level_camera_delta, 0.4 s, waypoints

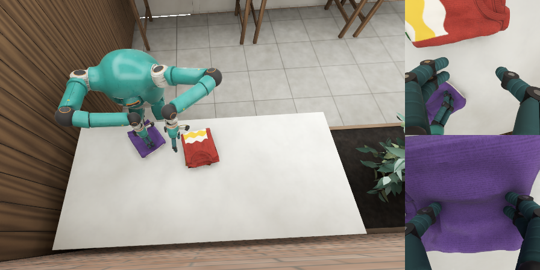R -388 1139 522, 2 100 -4, 58 -5 -81, 94, tips 0 -56 145, 12 55 147, -12 55 147. L -180 1002 434, 0 97 -23, 5 -23 -97, 69, tips 0 44 146, 12 -42 147, -12 -43 146. Base. Camera 1963, -3 90 43, 100 4 0

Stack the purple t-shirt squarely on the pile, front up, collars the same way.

R502504520500525499501t500500500i500500500m500500500 L500501500500500500501t500500500i500500500m500500500 B500500500
